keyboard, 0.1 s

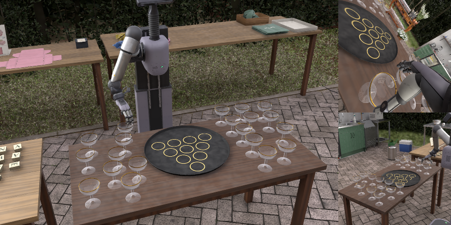R -259 906 1594, 0 100 -1, 55 0 -84, 81, tips 13 -20 97, 18 99 98, 3 100 99, -11 100 96. Base. Camera 1055, -1 48 88, 100 3 0

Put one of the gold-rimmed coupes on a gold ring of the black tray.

> f5
